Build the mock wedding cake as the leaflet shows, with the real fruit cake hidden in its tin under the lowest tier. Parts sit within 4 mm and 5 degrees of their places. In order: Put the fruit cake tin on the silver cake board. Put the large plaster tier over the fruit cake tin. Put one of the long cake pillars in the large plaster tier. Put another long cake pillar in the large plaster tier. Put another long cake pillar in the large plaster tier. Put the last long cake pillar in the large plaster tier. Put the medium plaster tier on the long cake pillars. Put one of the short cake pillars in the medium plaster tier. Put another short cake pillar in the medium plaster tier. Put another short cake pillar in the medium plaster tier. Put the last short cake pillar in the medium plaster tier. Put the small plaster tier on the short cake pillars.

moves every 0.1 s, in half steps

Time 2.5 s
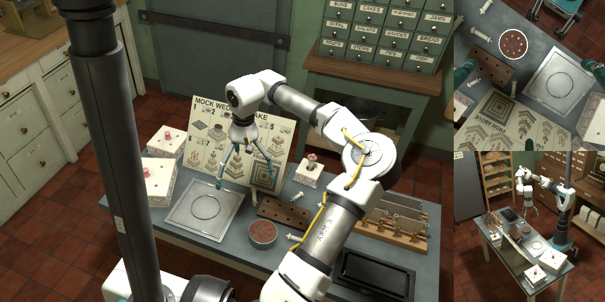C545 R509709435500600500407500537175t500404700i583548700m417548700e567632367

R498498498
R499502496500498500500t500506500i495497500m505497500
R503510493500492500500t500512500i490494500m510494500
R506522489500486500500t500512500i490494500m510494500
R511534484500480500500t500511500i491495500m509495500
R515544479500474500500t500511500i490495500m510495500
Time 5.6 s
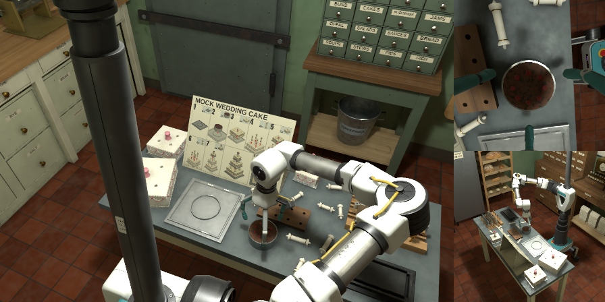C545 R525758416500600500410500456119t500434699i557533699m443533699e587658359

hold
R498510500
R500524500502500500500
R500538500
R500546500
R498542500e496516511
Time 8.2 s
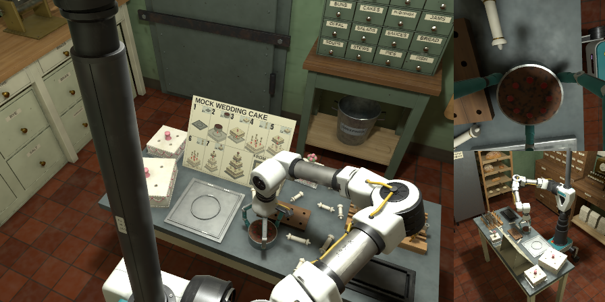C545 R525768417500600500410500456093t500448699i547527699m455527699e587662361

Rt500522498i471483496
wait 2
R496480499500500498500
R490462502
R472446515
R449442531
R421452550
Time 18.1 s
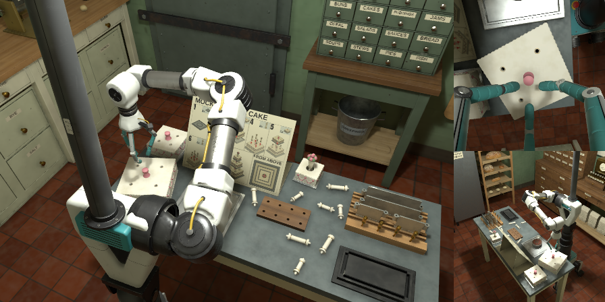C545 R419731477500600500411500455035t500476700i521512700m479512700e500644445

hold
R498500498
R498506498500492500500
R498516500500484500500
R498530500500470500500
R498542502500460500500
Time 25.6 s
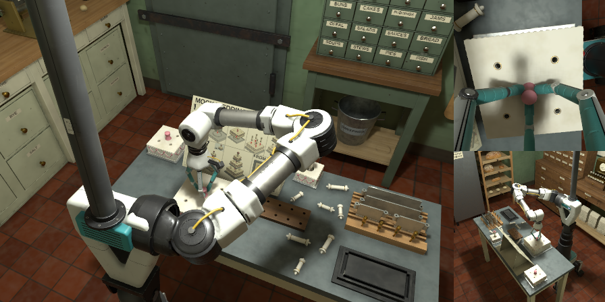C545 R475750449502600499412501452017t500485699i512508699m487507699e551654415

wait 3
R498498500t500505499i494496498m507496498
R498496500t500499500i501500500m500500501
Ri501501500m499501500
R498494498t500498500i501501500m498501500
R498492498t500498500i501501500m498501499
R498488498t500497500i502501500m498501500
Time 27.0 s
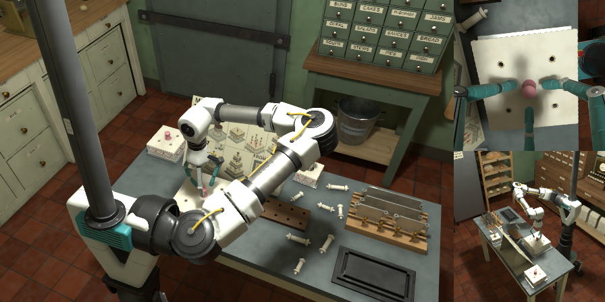C545 R475744449502600499412501452046t500471699i526514699m474515699e552652414

R526446486495494495500
R560462470492484491500
R589490453488476486500e540500437
R614516441483472483500
R623528437483470481500
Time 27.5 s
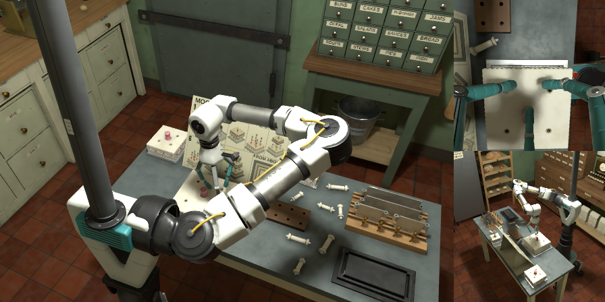C545 R491740441510599492419504441046t500471699i525515699m474515699e558650404

R623532437483468481500
R623534435483468481500
R623534435481468481500e541526418
R623536435480468479500
R623534435482468479500
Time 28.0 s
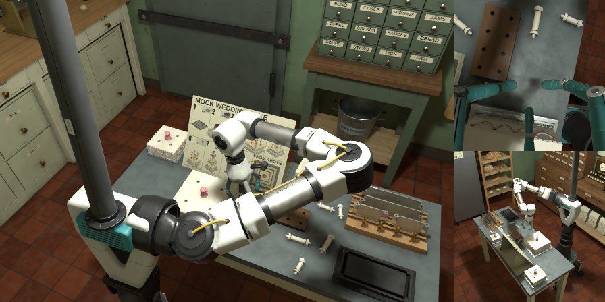C545 R518747428525596484435504424046t500471699i525515699m474515699e567656387

R623536435482468479500
R623534433483468481500
R621536435483468481500e523536405
R612544439485470480500e519534410
R599552447485474482500
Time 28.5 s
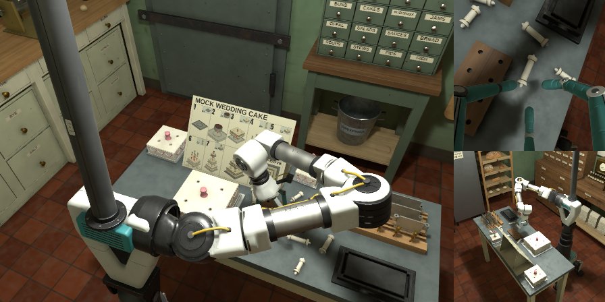C545 R544755414541589481454502411046t500471699i525515699m474515699e572663369

R569556462490482487500
R539552477
R514536489
R501518496
hold
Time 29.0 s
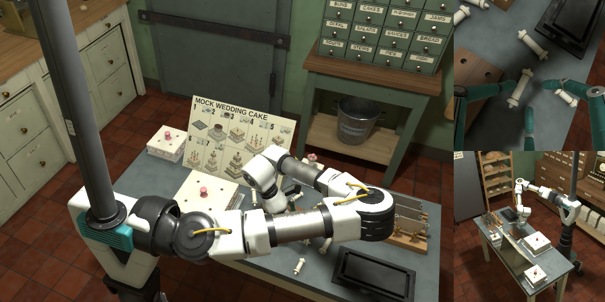C545 R552764411545587480460500409046t500471699i525515699m474515699e574668363

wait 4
R496498501
hold
hold
hold
Rt500498500i495497500m506497500
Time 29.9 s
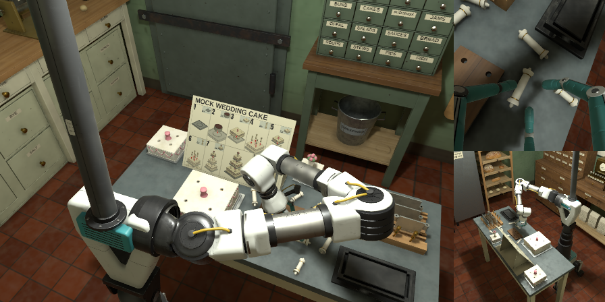C545 R551764411545587480460500409046t500471699i525515699m474515699e573668364

Ri496498502m504498502
Ri496498502m504498502
Ri496497501m505497501
Ri493496500m507496500
Ri493496499m507496499
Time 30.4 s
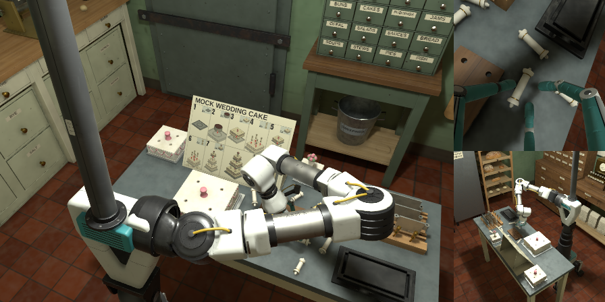C545 R551764411545587480460500409036t500469699i518510701m482510701e573668364

Ri493496499m507496499
Ri493496499m507496499
Ri494496499m506496499
hold
hold
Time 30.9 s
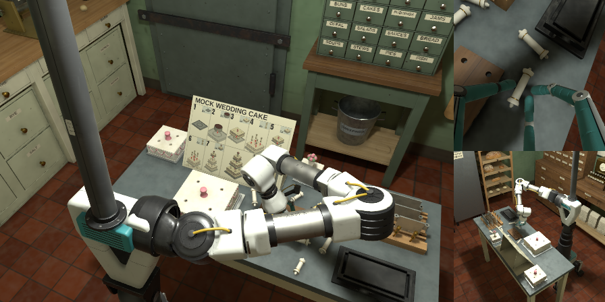C545 R551764411545587480460500409020t500469699i508504700m492505700e573668364

Rm501500500
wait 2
R500508500500498498500
R502522500
R502536500e502528502
R500542500
R500538498
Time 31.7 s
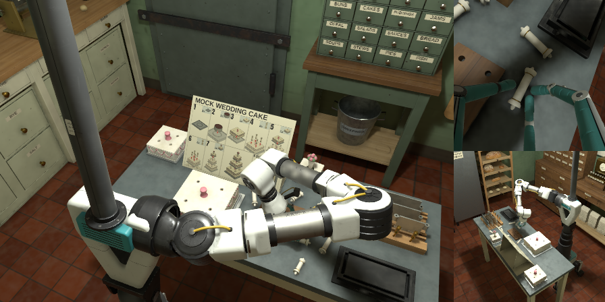C545 R552769411546586480460500408020t500469699i508504700m492505700e574671365

R498530498
R498518498
hold
hold
hold
hold
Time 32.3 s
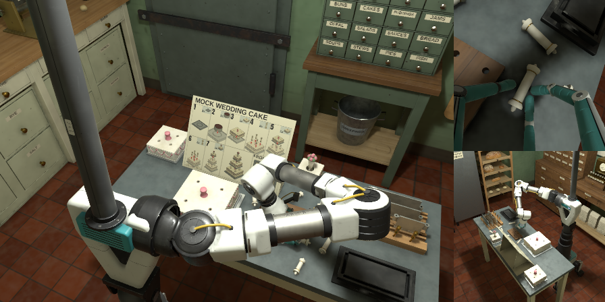C545 R552773411546586480460500408020t500469699i508504700m492505700e574673366

Rt500504500i495498500m505497500
hold
Rt500504500i496498500m505497500
Rt500504500i497498499
Rt500504500i497499499
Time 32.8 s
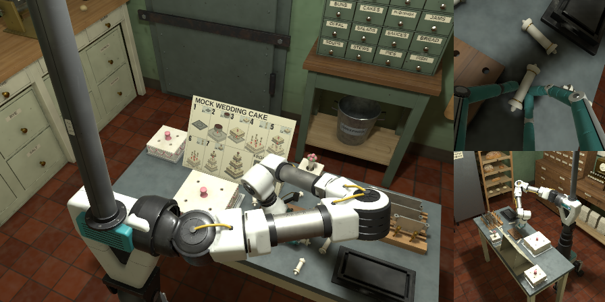C545 R552773411546586480460500408012t500475699i506502700m495502701e574673366

Rt500504500
Rt500502499i495498498m506497497
Rt500508498i487493495m514492494
Rt500514495i480489490m521488489
Rt500516495i478489489m523488488
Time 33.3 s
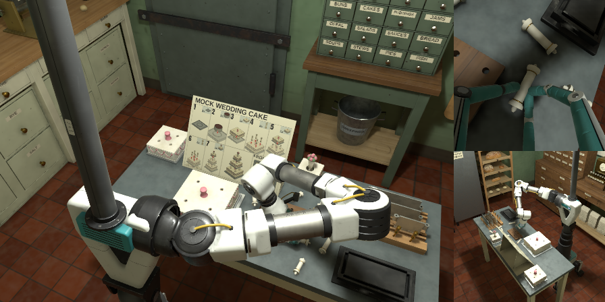C545 R552773411546586480460500408008t500477698i505501699m497501700e574673366

Ri478489489
hold
hold
R496476501
R494454503500500502500
R478426514500498512500
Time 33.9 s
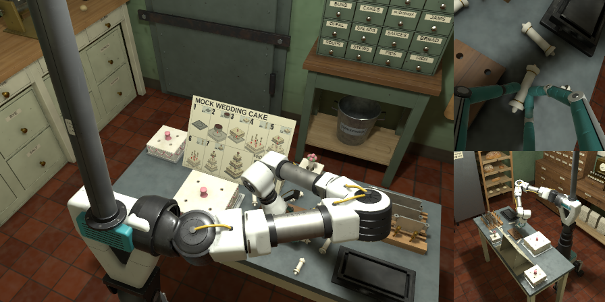C545 R552769411546587480460500408007t500478698i504501699m497501700e574672365

R460410525502498522500
R432410544504494538500
R414418557504494550500e500480486
R401428565506492560500e501486492
R396432572508492561500e498488498
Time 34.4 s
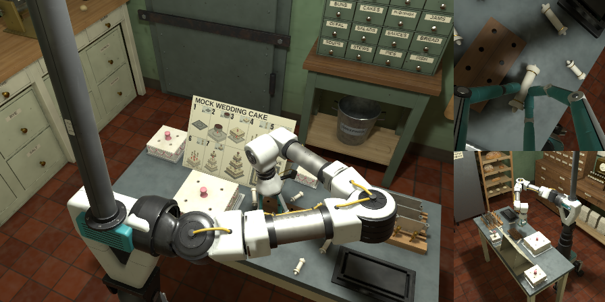C545 R536754421519597484466491407007t500478698i504501699m497501700e574668362

R394434572510492563500e500494500
R394434570512492563500
R392436571515492564500
R392440571515492564500
R390446573517494564500
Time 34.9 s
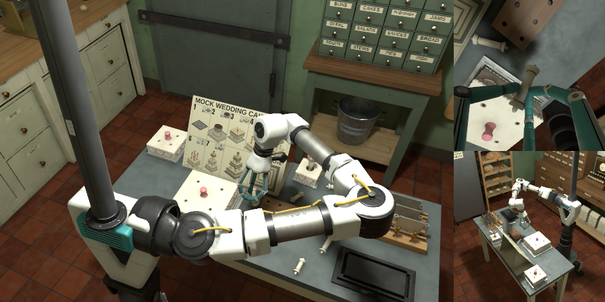C545 R511741437476597493476487404007t500478698i504501699m497501700e573667365

R390452573519494564500e502520512
R388458573521494565500
R387466574521494565500
R385478574523494567500
R385492576523496567500
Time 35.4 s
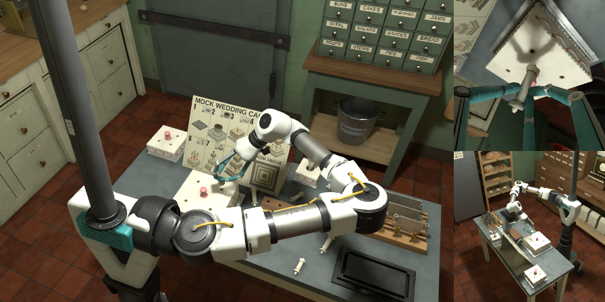C545 R486733453436577502486492401007t500478698i504501699m497501700e573672371

R392516569522498561500
R405536560521500553500e495574533
R434552541516500536500
R463556520510502521500
R483542505
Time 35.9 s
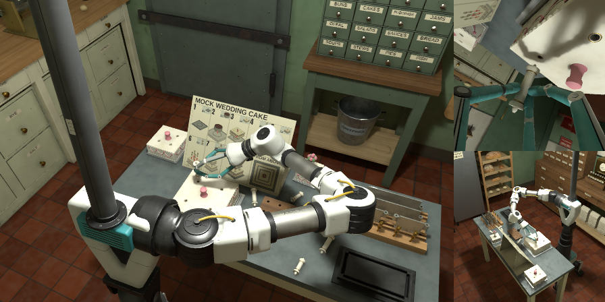C545 R470739463417555509489499401007t500478698i504501699m497501700e572685378

hold
hold
hold
hold
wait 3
R498504498498500502500
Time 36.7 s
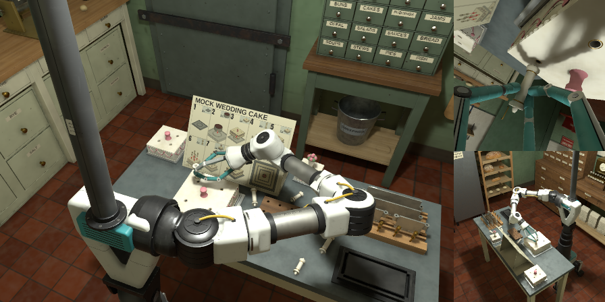C545 R470741463416554510488500401007t500478698i504501699m497501700e572687378

R500508498497500507500
R500512498495500507500
R498514498
R498512498
R496514499
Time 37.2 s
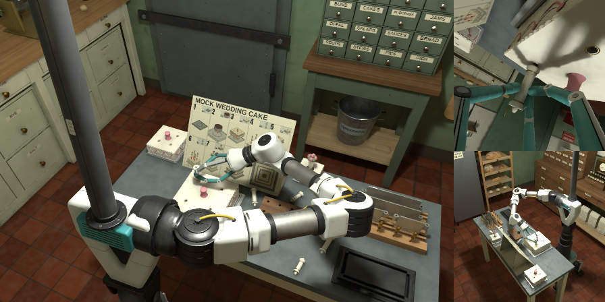C545 R470743463415551509488497401007t500478698i504501699m497501700e572689378

R498512498
R498510498
hold
hold
hold
Rt500493500i503503500m496503500
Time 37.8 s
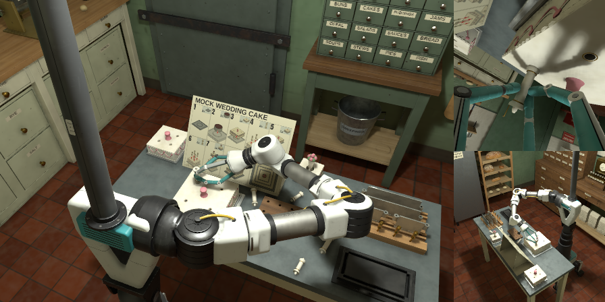C545 R470745463415551509488497401007t500478698i504501699m497501700e572690378

Rt500494500
Rt500494500i503503500
Rt500494500
Rt500497501
hold
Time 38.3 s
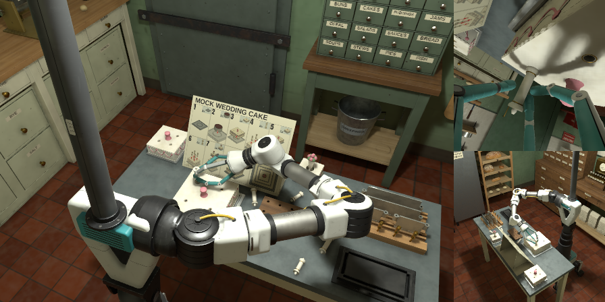C545 R470745463415551509488497401019t500469699i507504699m493504700e572690378

hold
Rt500500501
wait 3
R515488493
R536476486
R559448476
R576428467503496495500
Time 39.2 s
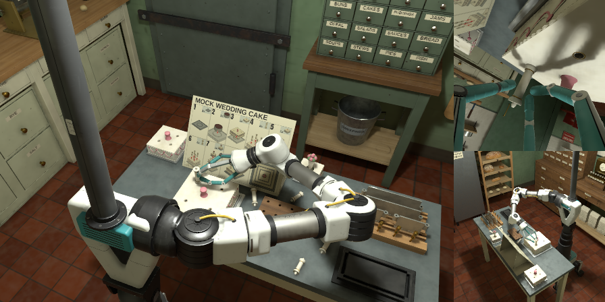C545 R475742461415551509488497401019t500469700i507504699m493504700e573688374

R594434454509488482500
R610456441514480465500
R620484431520474452500e505458432
R624504427523470443500e503464431
R623518425525466441500e500472427
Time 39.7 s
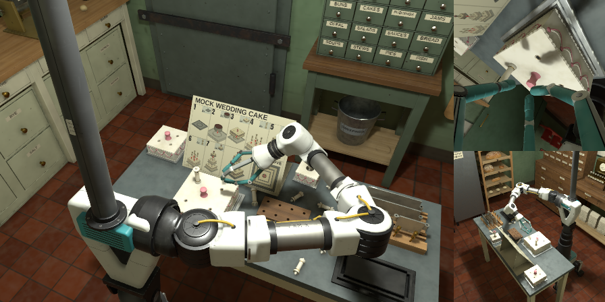C545 R498735449427568506501509400019t500469700i507504699m493504700e574680359

R621524423524466439500
R621526423524466439500
R621526423524466437500
R621526423524466437500
R621526421524466437500
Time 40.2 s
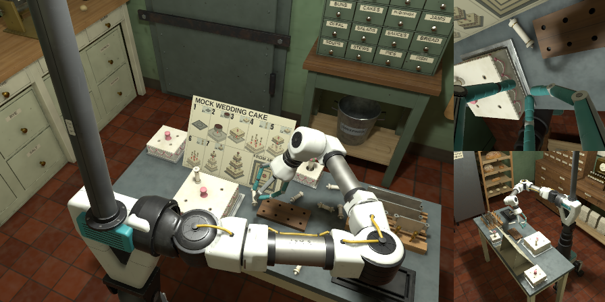C545 R525742434460592507530520407019t500469700i507504699m493504700e573679342

R620526419524466439500
R620528419524466439500
R620530419524468439500
R618532420524468439500
R618532418526468439500e416544348
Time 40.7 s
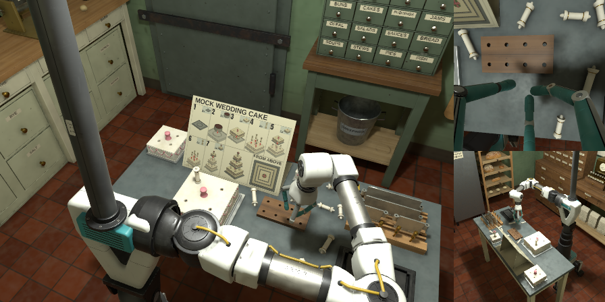C545 R553749418498598520559517421019t500469700i507504699m493504700e565682316

R618534418524468439500e402550350
R611542423523470441500e391550358
R598550433520472448500e395534380
R569558452514480463500e419524414
R540554471509488478500
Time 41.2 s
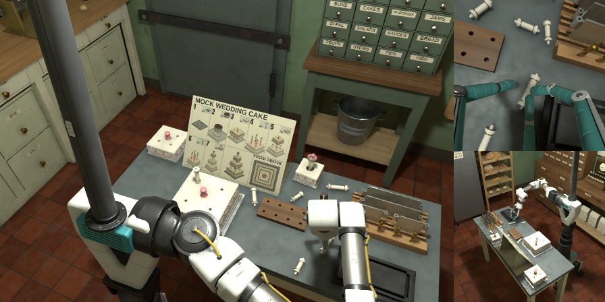C545 R577758405528589537577502437019t500469700i507504699m493504700e545690290

R514538488
R503520495
hold
hold
hold
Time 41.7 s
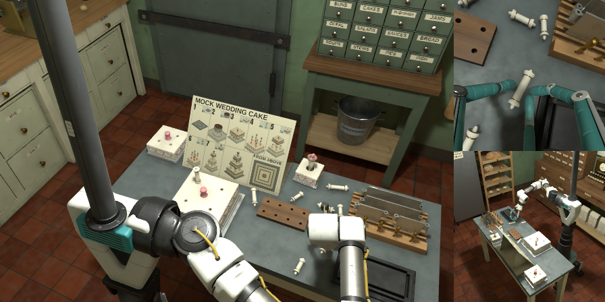C545 R579763403531587539579500438019t500469700i507504699m493504700e543691287

R498510500
R500524500502502500500
R500538498
R500542498
R498540498e503506504
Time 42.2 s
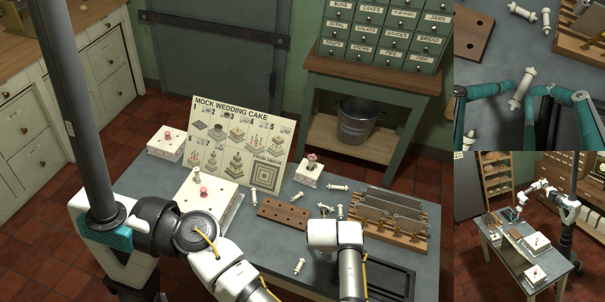C545 R580770403531586540578500438019t500469700i507504699m493504700e543691288

R498532500
R498518500
hold
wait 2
Rt500503500i498499500m503498500
Rt500505500i496498500m505497500
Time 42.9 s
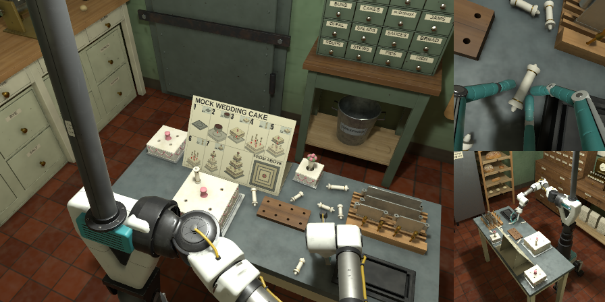C545 R580773403531586540578500438018t500469700i507504699m493504700e543691288

Rt500505500
Rt500505500i496498500
Rt500505500
Rt500506500
Rt500504499i493497497m508496497
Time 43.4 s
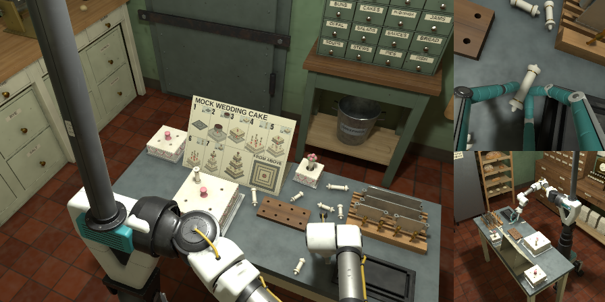C545 R580773403531586540578500438011t500476700i505503700m495503701e543691288

Rt500510496i486492493m516491492
R496488501t500516494i479488489m523487488
R496468501i478488489m523487488
R483442505499502506500
R462420512501506516500e503500504
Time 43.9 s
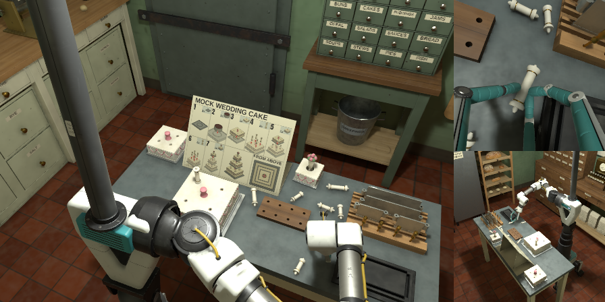C545 R579769403531587540578501437007t500478698i504501699m496502700e543691288

R431414522501512528500e515500516
R402422532501516542500e527502528
R381434540500520551500
R371444544499522555500e543494550
R367448544495522558500e550494555
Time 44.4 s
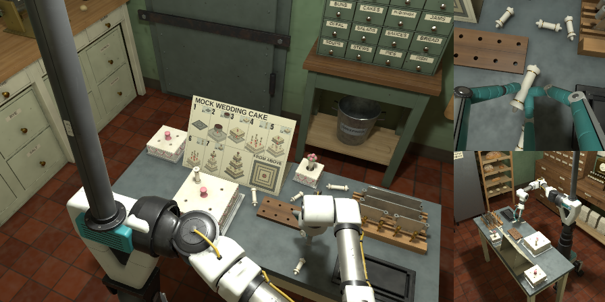C545 R559755410510592538567522429007t500478698i504501699m496502700e549690294

R369448544493522556500
R369446544489522557500
R369446542489524557500
R367448542487524557500
R367450544485524555500
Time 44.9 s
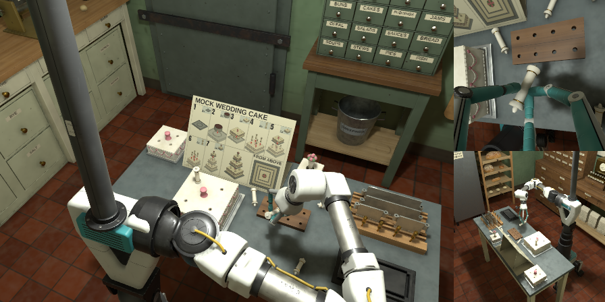C545 R531745419479592533542539418007t500478698i504501699m496502700e560686308

R365454545481522554500
R366458547479520554500
R366462547475520555500
R365466545475520555500
R364470545470520554500
